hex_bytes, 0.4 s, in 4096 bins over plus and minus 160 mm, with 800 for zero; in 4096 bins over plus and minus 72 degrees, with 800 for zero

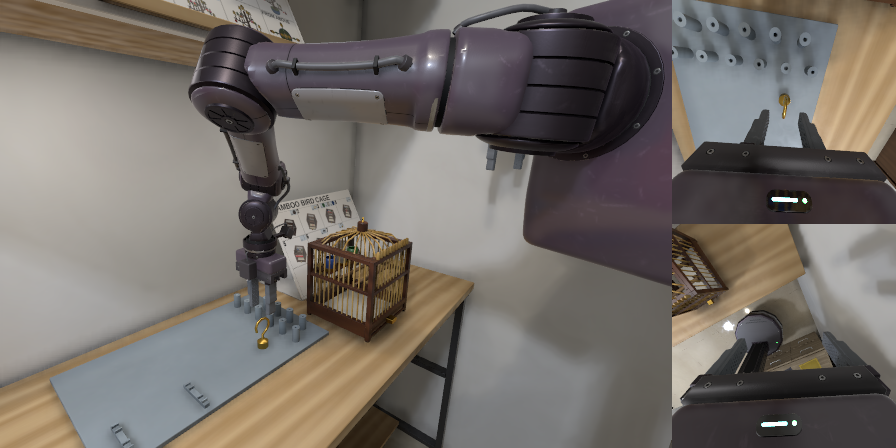R 460 74 909, 0 100 0, 86 0 51, 110. L -149 373 654, 1 100 1, 80 0 -60, 42. Base. Camera 487, 1 27 96, 100 -4 0

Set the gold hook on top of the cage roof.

8008008008008008000007E07FA8337FE7FB80D9F0800800800
